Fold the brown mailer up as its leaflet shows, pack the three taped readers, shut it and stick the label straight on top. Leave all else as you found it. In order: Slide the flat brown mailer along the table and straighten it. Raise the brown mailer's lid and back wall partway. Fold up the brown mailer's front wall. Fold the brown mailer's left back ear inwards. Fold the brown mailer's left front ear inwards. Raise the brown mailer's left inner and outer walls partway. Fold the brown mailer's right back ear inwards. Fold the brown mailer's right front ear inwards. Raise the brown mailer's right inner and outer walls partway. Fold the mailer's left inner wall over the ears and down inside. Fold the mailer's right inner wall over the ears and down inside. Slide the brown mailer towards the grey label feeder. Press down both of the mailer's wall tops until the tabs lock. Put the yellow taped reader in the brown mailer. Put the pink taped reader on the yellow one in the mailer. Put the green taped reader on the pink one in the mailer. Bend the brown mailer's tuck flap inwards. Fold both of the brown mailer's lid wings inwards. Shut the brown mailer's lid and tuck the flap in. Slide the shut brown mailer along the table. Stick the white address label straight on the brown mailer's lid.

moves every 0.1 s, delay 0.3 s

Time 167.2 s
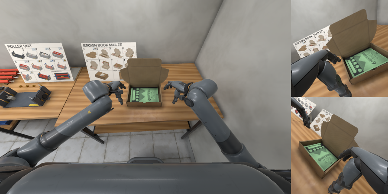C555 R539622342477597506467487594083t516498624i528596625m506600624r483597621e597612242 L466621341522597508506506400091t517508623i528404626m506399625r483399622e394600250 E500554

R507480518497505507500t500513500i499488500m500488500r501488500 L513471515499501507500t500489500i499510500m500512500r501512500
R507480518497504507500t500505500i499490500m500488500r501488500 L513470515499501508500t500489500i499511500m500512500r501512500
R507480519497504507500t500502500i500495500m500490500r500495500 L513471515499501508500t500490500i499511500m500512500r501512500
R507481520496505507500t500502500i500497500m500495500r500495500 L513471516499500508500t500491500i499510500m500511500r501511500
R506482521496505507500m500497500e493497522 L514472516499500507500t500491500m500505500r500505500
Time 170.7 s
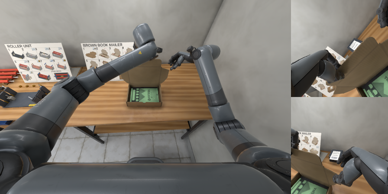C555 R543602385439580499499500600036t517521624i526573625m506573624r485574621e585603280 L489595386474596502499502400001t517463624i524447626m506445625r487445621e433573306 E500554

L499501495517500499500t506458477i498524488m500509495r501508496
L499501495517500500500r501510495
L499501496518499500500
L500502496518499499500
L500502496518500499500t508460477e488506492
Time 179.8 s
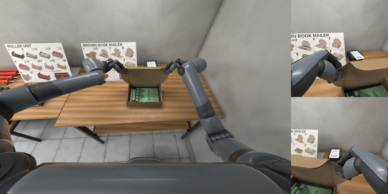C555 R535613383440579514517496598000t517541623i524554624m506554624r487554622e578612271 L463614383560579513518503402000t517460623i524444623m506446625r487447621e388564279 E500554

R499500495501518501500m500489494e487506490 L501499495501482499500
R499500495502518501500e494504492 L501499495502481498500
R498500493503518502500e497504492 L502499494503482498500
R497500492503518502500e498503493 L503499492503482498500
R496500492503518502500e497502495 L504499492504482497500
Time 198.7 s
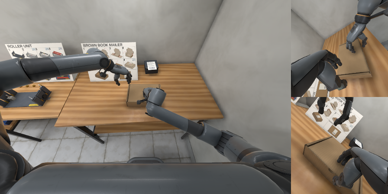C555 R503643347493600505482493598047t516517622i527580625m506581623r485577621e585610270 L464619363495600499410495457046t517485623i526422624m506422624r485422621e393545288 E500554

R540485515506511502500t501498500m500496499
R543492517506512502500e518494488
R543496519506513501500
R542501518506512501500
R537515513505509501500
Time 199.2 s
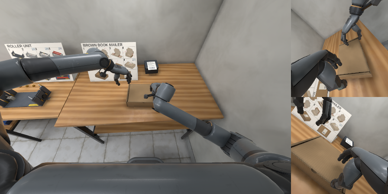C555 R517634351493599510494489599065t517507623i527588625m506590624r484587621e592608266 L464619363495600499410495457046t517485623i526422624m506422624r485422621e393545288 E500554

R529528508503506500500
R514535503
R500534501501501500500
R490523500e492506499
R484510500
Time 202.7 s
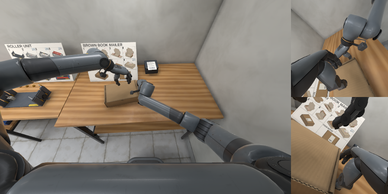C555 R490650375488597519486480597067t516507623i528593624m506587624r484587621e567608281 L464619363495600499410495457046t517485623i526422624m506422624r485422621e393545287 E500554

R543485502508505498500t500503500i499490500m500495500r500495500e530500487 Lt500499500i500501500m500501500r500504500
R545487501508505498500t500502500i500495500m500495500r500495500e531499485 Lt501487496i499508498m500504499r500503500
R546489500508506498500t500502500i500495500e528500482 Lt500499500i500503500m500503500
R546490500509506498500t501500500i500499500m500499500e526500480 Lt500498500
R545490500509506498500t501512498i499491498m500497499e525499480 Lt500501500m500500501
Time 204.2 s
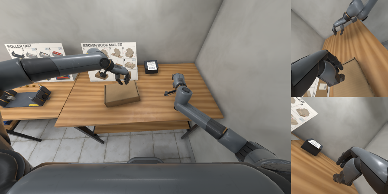C555 R555631378507581559508441580029t517523624i526569625m506570624r485570621e601606257 L464619363495600499410495457013t517468623i525438625m506438625r486437621e393545288 E500554

R504499500501500500500
hold
hold
hold
B502500504
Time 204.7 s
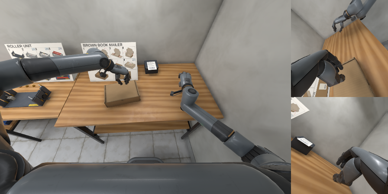C555 R564629379510577563510436577030t517523624i526569625m506570624r485570621e604605253 L464619363495600499410495457015t517469624i525438625m506437625r486437621e393545288 E500554

B509500517
B518501535
R498502503 L498502502499500500500 B526501552
R496502504 B531502561
L497502502 B532502560
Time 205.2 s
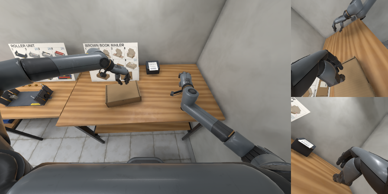C555 R563628379510577563510436576030t517523624i526569625m506570624r485570621e603605252 L464618364495600499410495457015t517469624i525438625m506437625r486437621e393545289 E500554

B528501553
B521501537
R502498496 L502497497 B511500520
L503498498
R503499497 L503498498
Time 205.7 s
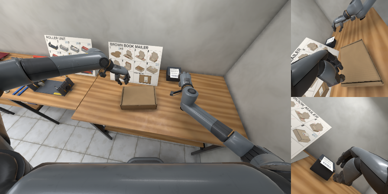C555 R563629378511577563510437577030t517523624i526569625m506570624r485570621e604605250 L464619363495600498410495457015t517469624i525438625m506437625r486437621e394545287 E500554

hold
hold
hold
hold
hold
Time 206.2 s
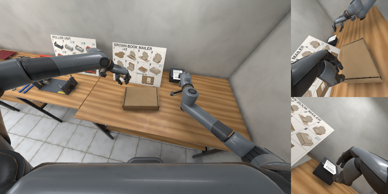C555 R563629379510577563510436576030t517523624i526569625m506570624r485570621e603605254 L464619363495600498410495457015t517469624i525438625m506437625r486437621e393545288 E500554

hold
hold
R500501501501500500500
R501506505504500499500
R502512509508500499500
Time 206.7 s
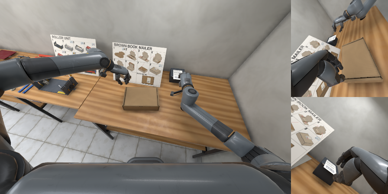C555 R564629379510577563510436576030t517523624i526569625m506570624r485570621e603605253 L464619363495600498410495457015t517469624i525438625m506437625r486437621e393545288 E500554

R503518513513500498500e484512502
R503524516516500497500e484508510
R502524518515500498500
R502519519512499499500
R503510520508499499500
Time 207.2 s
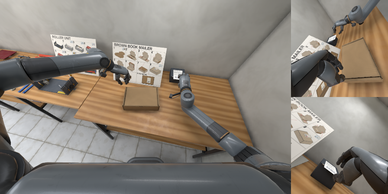C555 R565634384513567574509425566030t517523624i526569625m506570624r485570621e599608253 L464619363495600498410495457015t517469624i525438625m506437625r486437621e393545288 E500554

R503504519
R502501515
R501500510
R501500505
R501500502
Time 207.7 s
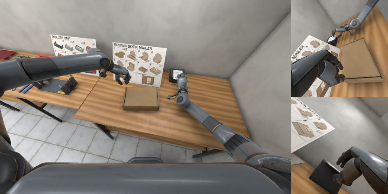C555 R566641394513554583506416554030t517523624i526569625m506570624r485570621e594607264 L464619363495600498410495457015t517469624i525438625m506437625r486437621e393545288 E500554

hold
hold
Rt500504500i500496500m500498500r500498500
Rt500506500i499494500m500495500r500496500
Rr500496500
Rt500505500i499494500m500495500r500496500
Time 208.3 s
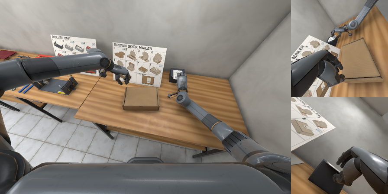C555 R567641396513554583506416554030t517523624i526569625m506570624r485570621e593607267 L464619363495600498410495457015t517469624i525438625m506437625r486437621e393545288 E500554

Rt500504500i499494500m500495500r500496500
Rt500504500i499494500m500495500r500496500
Rt500505500i499493500m500495500r500495500
Rt500505500i499493500m500495500r500495500
Rt500505500i499494499m500495500r500495500
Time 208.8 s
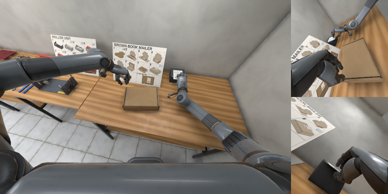C555 R567641396513554583506416554015t517530624i525561625m506563624r486565621e593607267 L464619363495600498410495457015t517469624i525438625m506437625r486437621e393545288 E500554

Rt500505500m500495500r500495500
Rt500506500m500495500r500495500
Rt500503499m500498500r500495500
Rt500507497i500494498m500500499r501492500
Rt501512495i499491497m500498498
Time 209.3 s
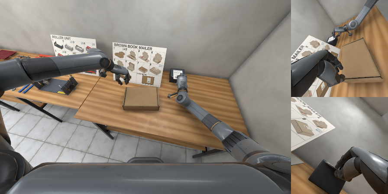C555 R567641396513554583506416554003t517535624i524554625m506556625r486557621e593607267 L464619363495600498410495457015t517469624i525438625m506437625r486437621e393545288 E500554

Rt502515494i499490496m500497498
Rt502515495i499490496r500497499
Rr500496498
hold
hold
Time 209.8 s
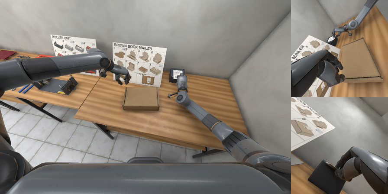C555 R567641396513554583506416554000t517538623i524553625m506554624r487551622e593607267 L464619363495600498410495457015t517469624i525438625m506437625r486437621e393545288 E500554

hold
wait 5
R500499500
R500497499
R500493499
R499489498500500500500
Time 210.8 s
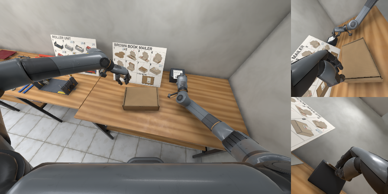C555 R567641396514554583506416553000t517539623i524553625m506553624r487550621e593607267 L464619363495600498410495457015t517469624i525438625m506437625r486437621e393545288 E500554

R499484495t502511496r500496498
R499480493r500499499
R498477491
R498475489
R498473487
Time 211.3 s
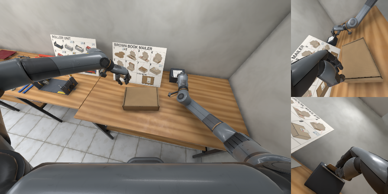C555 R566636395513554583506416554000t517541623i524552625m506554624r487548620e594607265 L464619363495600498410495457015t517469624i525438625m506437625r486437621e393545288 E500554

R497470483
R496473476501500500500
R495478468502500500500
R493487461503500500500
R490495457503500499500
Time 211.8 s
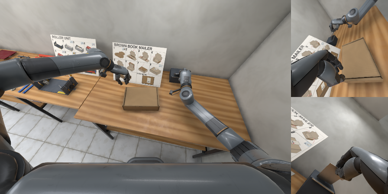C555 R565622389513554583506416554000t517541623i524552625m506554624r487547620e598608257 L464619363495600498410495457015t517469624i525438625m506437625r486437621e393545288 E500554

R482499459503499499500
R474501463503499500500e500503478
R465502471503498500500
R460503480503497500500 L500501500
R456503486502497500500 L501506497
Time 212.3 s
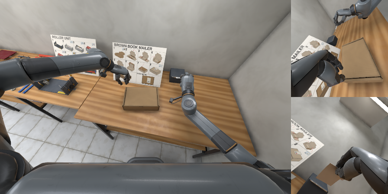C555 R560616368513551585505414550000t517541623i524552625m506554624r487548620e601609240 L464619363495600498410495457015t517469624i525438625m506437625r486437621e393545288 E500554

R455504489502497500500 L503512494
R455504491502497500500 L503514493
R455503491502497500500 L504514493
R454503491501496500500 L503511494
R455504491501496500500 L502508495
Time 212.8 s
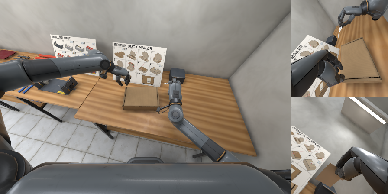C555 R538617357509546588503411546000t517541623i524552625m506554624r487548620e594614238 L465621362495600498410495457015t517469624i525438625m506437625r486437621e393546288 E500554

R455503491502497500500
R456503491502497500500
R462503492501497500500
R471502494501498500500t502509497
R480502496501498500500
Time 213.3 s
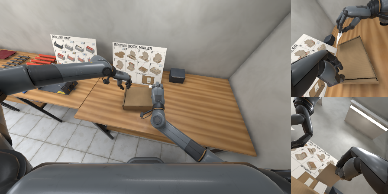C555 R513618352505543590500410543000t517541623i524552625m506554624r487548620e581620242 L466627359495600498410495457015t517469624i525438625m506437625r486437621e393548287 E500554

R487501497
hold
hold
R500500500
hold
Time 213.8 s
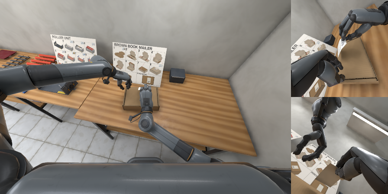C555 R498619349501542591499409542000t517540623i524552625m506554624r487548620e573622245 L466626359495600498410495457015t517469624i525438625m506437625r486437621e393548287 E500554

L501500500
R500503504502500500500 L504501501
R499507507503500500500 L509503502
R499512504 L513504503
R500515498499500500500 L517505504
R500516494497500500500 L518505503
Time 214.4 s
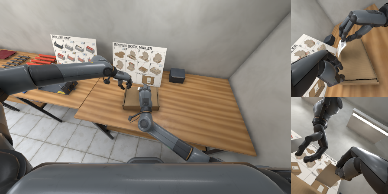C555 R498620350501540592499408540000t517540623i524552625m506554624r487548620e572622246 L468627360495600498410495457015t517469624i525438625m506437625r486437621e393548288 E500554

R500515492496500500500 L518505503
R500513492495500500500 L518504503e511503510
R500514492494500500500e500501492 L517504504e512501510
R500514492492500500500 L515504504
R500514493491500500500 L512503502
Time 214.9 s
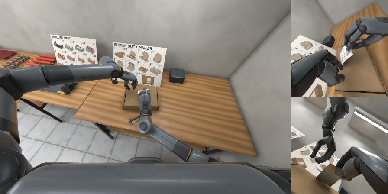C555 R498628348501543590499410543000t517540623i524552625m506554624r487548620e572622245 L477630362495600498410495457015t517469624i525438625m506437625r486437621e398551293 E500554

R500512495491500500500 L508503501
R499509497493500500500 L505501501
R500505498496500500500
L501500500
hold
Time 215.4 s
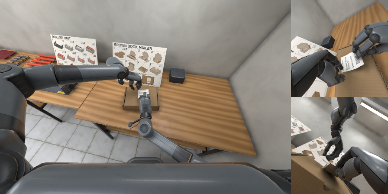C555 R498636344501556583498417556000t517540623i524552625m506554624r487548620e571622240 L483631363495600498410494457015t517469624i525438625m506437625r486437621e403553297 E500554

hold
hold
Rt502508497i499490496m500496498
R500500501500501500500
R500500501500502500500
R500499501500503500500
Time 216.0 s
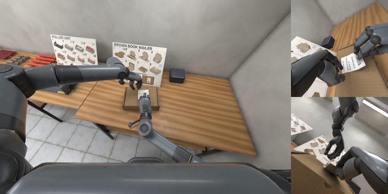C555 R498637344501558581498419558000t517540623i524552625m506554624r487548620e571623239 L484632363495600498410495457015t517469624i525438625m506437625r486437621e403553297 E500554

R500499501500504500500
R501500501500504500500
hold
R500500500
hold
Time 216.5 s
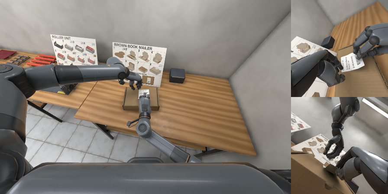C555 R498637345505558581502419558000t517540623i524551624m506554624r487548620e568623239 L484632363495600498410495457015t517469624i525438625m506437625r486437621e403553297 E500554

hold
L506502499
L514504498
L521507498
L524509498
L521512497
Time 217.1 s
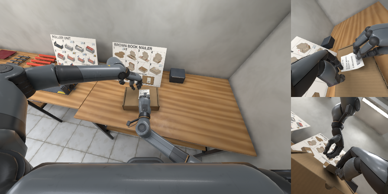C555 R498637345506558581502419558000t517540623i524551624m506554624r487548620e567623239 L485632363495600498410495457015t517469624i525438625m506437625r486437621e404553298 E500554

L514514498
L506515499
L501515500
L500513500e503504501
L500511499
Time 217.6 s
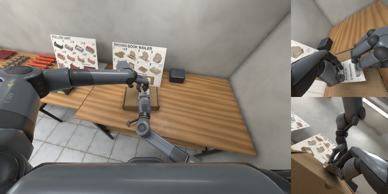C555 R498637345506558581502419558000t517540623i524551624m506554624r487548620e567623239 L495637362495600498410494457015t517469624i525438625m506437625r486437621e410558301 E500554

L499510499
Lt500499500i500498501
Li500497501
hold
Rt502508498i499493497m500499499
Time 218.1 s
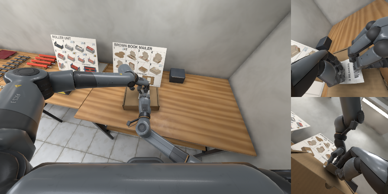C555 R498637345506558581502419558000t517539623i524551624m506553623r487548620e567623240 L496641363495600498410495457015t517470624i525439624m506438624r486437621e412559302 E500554

Rt501503499i500498499m500499500 Li500496501
Rt500499500i500501500m500501500
Rt500499500i500502500m500502500r500502500 Lt500498500i500495501
Rt500498500i500502500m500503500r500503500 Lm500499501
Rt500498499i500503500m500503500r500504500
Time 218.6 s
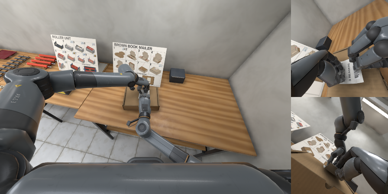C555 R498637345506558581502419558000t517539623i524551624m506553623r487548620e567623240 L496641363495600498410495457015t517470624i525439624m506438624r486437621e412559303 E500554

Rt500495499i501507500m500506500r499508500 Li500494502
Rt500489499i501514500m500511501r499513501
Rt500488499m500510501
R500500501t500490500m500507501r499511501
Rt500494500 Li501493501m500499501
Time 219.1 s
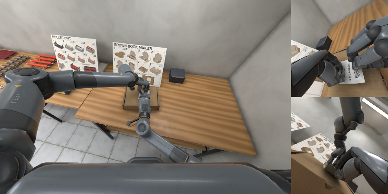C555 R498637345506558581502419558006t517533623i524555624m506557623r487552620e567623240 L496641363495600499410495457015t517470624i525439624m506438624r486437621e412559302 E500554

hold
R500500500m500501500r500502500
Rt501500500
R500500500t500501500 Lt500498499m500498501
Rt500502500 Li501493502
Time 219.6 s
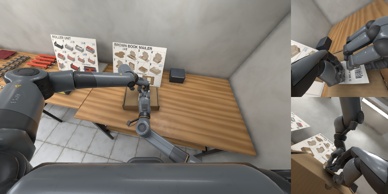C555 R498637345506558581502418558030t517520623i525567624m506567624r486567621e567623240 L496641363496600499410496457014t517469624i525438624m506438624r486437621e412559302 E500554

Rt500503500
R500500501t500503500 Lm500497502
R500500501t500503500
R500500499
R500501498t500502500 Lt501500501
